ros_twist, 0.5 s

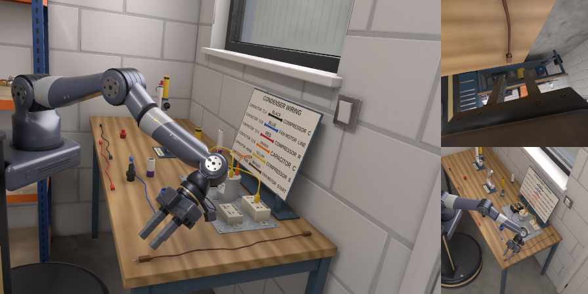R -163 -575 59, -67 36 -65, -48 -88 1, 38. Base. Camera -786 -927 517, 90 31 -30, 36 -93 12

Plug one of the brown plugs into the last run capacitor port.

twist: {linear: {x: -0.007, y: 0.002, z: -0.027}, angular: {x: 0.00, y: 0.00, z: 0.00}}
gripper: {position: 0.038}
cmd_vel: {linear: {x: 0.000, y: 0.000}, angular: {z: 0.000}}
